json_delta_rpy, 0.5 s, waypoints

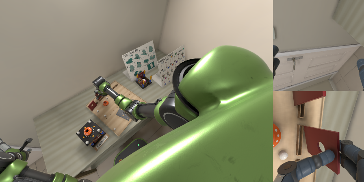R 675 -86 94, 54 27 -80, 72 35 60, 0, tips 0 15 130, 12 27 148, -12 27 147. L 524 427 300, 80 37 -47, -43 -20 -88, 126, tips 0 75 145, 12 -74 147, -12 -74 147. Base. Head -40 57. Camera 88 -43 901, 41 -34 -84, -64 -77 0

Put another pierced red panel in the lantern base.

{"right": {"position": {"x": -38.1, "y": -133.0, "z": 59.4}, "rotation": {"roll": 1.1, "pitch": -1.5, "yaw": -31.2}, "thumb": {"thumb_x": 0.0, "thumb_y": 2.0, "thumb_z": -1.8}, "index": {"index_x": 0.0, "index_y": -4.7, "index_z": -1.1}, "middle": {"middle_x": 0.0, "middle_y": -3.7, "middle_z": -0.9}}, "left": {"position": {"x": -0.5, "y": -0.1, "z": 0.3}}, "base": {"forward": -0.1, "left": 0.0, "turn_left": 0.0}, "head": {"pan": 0.1, "tilt": -0.1}}
